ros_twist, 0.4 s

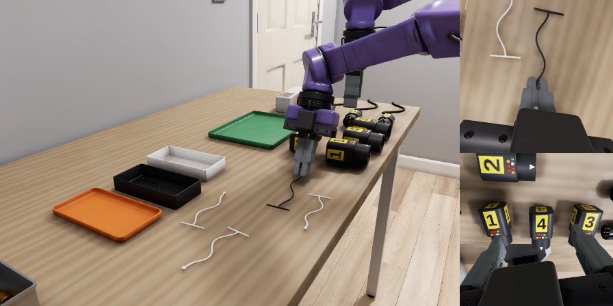R 546 -216 132, 0 0 -100, 0 -100 0, 94. L 612 13 32, 7 36 -93, 99 -15 2, 3. Camera 480 708 346, 36 -86 -37, -93 -37 -2

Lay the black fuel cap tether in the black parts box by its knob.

right_twist: {linear: {x: 0.000, y: 0.000, z: 0.000}, angular: {x: 0.00, y: 0.00, z: 0.00}}
right_gripper: {position: 0.094}
left_twist: {linear: {x: 0.077, y: 0.055, z: 0.111}, angular: {x: -0.09, y: -0.04, z: -0.61}}
left_gripper: {position: 0.000}
